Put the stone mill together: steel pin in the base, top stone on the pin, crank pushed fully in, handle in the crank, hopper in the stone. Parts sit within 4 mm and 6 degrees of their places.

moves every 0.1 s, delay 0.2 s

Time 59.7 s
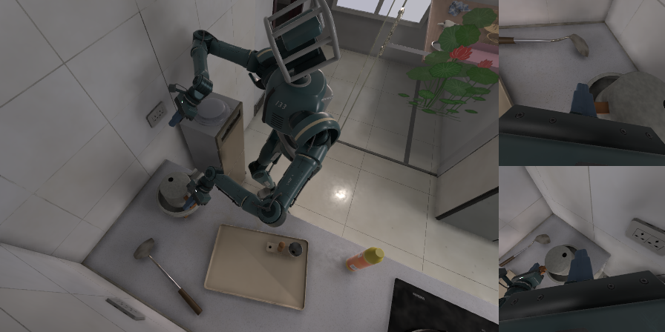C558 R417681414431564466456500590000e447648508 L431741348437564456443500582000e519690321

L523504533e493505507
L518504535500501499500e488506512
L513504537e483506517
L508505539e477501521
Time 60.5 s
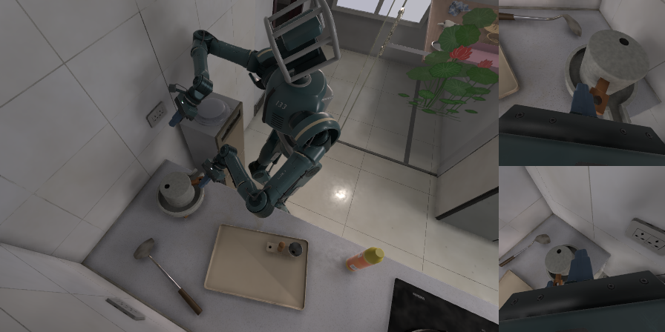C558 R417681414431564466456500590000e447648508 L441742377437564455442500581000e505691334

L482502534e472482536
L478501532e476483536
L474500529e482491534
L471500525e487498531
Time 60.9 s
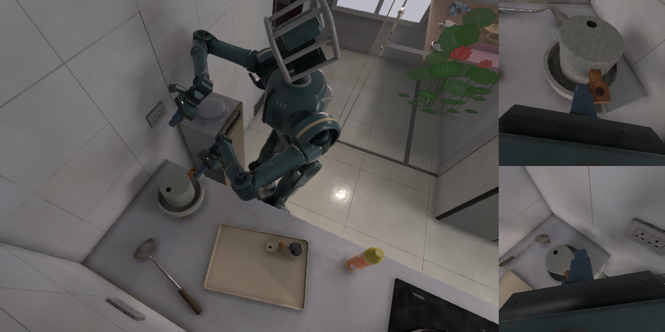C558 R417681414431564466456500590000e447648508 L433743391438564455442500581000e493683349

L467500520
L465500515
L463500509
L462500504
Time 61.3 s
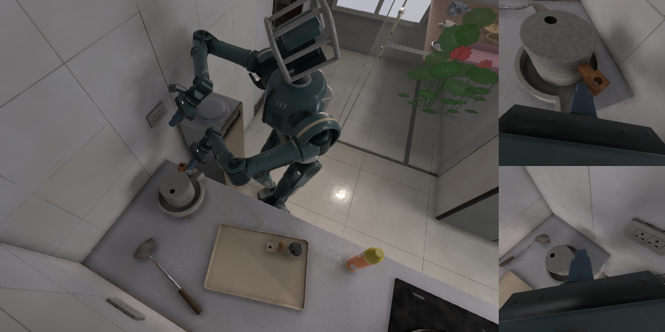C558 R417681414431564466456500590000e447648508 L419743399438564456442500582000e488683362

L462499499
L464499494
L470499491
L476500489
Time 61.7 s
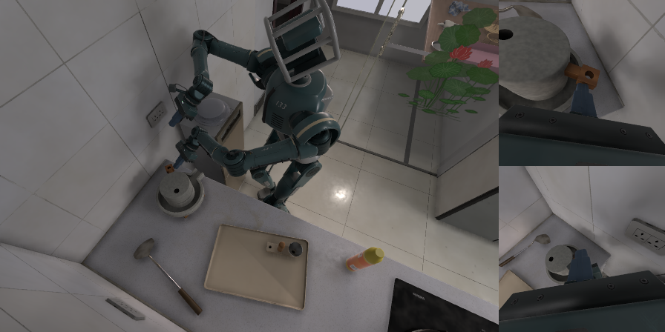C558 R417681414431564466456500590000e447648508 L403743399438565456442500582000e486684371

L482500489
L486499490
L492499494
hold
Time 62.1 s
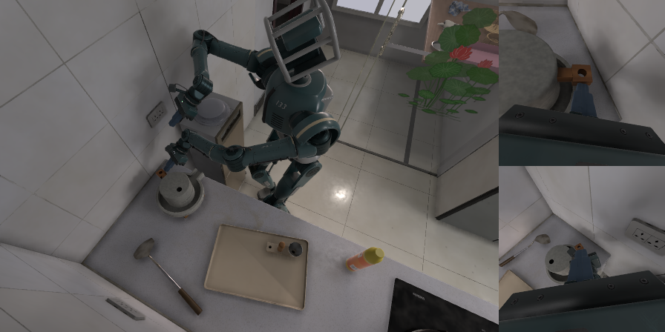C558 R417681414431564466456500590000e447648508 L395743395438565456442500582000e486685375

hold
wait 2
L498500497
L496500495
hold
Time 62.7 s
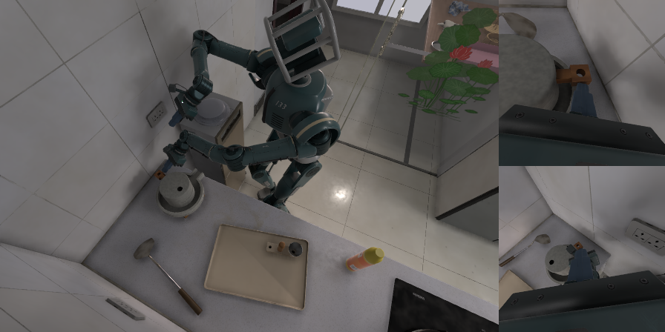C558 R417681414431564466456500590000e447648508 L394743394437564456443500582000e486685375

hold
hold
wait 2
R500491500 L505494502
R500481500 L510486505
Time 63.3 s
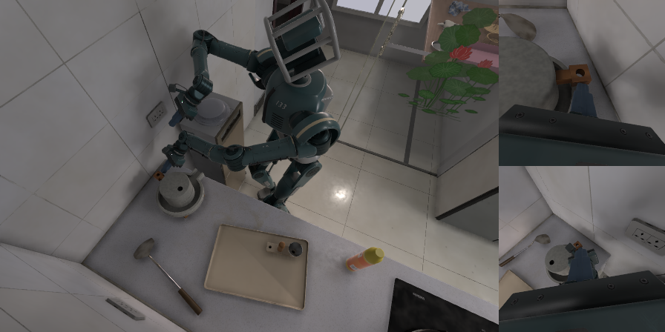C558 R417681414431564466456500590000e447648508 L393743393437564456443500582000e486685375

R500473499 L513478509
R500471500 L514475510
R500475500 L511471508
R500482500 L506470505
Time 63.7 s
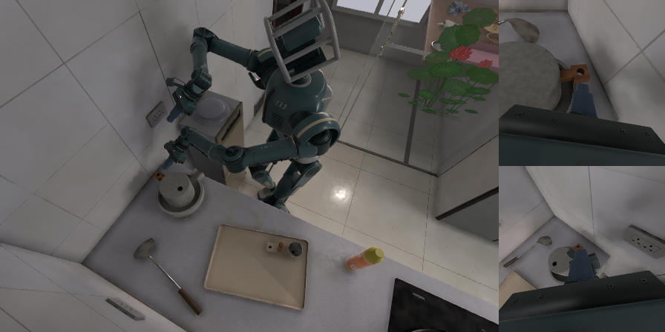C558 R417671414431564466456500590000e448644508 L398734396437564456442500582000e486680370

R500491500 L502476501
L501483500
L500491500
hold
